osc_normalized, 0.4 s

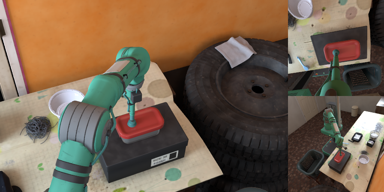R 475 510 182, 0 0 -100, 100 0 0, 40. Camera 129 -329 1356, 28 60 -75, 92 -39 3

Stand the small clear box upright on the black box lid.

[0.000, -0.001, 0.085, 0.000, 0.000, 0.000, -1.00]
